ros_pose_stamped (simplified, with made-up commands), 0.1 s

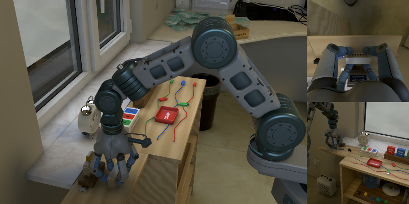R 520 -358 30, 0 0 -100, 100 1 0, 45, tips 0 -31 157, 32 0 157, 0 32 157, -32 0 157. Camera 767 321 694, -41 -76 -50, -88 47 1
pose: {position: {x: 0.5196, y: -0.3585, z: 0.0304}, orientation: {x: -0.703, y: -0.712, z: 0.000, w: 0.000}}
gripper: {position: 0.0446}
thumb: {thumb_x: 0.0000, thumb_y: -0.0314, thumb_z: 0.1571}
index: {index_x: 0.0320, index_y: 0.0000, index_z: 0.1571}
middle: {middle_x: 0.0000, middle_y: 0.0322, middle_z: 0.1569}
ring: {ring_x: -0.0319, ring_y: 0.0000, ring_z: 0.1572}

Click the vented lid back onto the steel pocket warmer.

pose: {position: {x: 0.5198, y: -0.3578, z: 0.0282}, orientation: {x: -0.703, y: -0.712, z: 0.000, w: -0.001}}
gripper: {position: 0.0384}
thumb: {thumb_x: 0.0000, thumb_y: -0.0274, thumb_z: 0.1570}
index: {index_x: 0.0280, index_y: 0.0000, index_z: 0.1571}
middle: {middle_x: 0.0000, middle_y: 0.0282, middle_z: 0.1569}
ring: {ring_x: -0.0279, ring_y: 0.0000, ring_z: 0.1572}
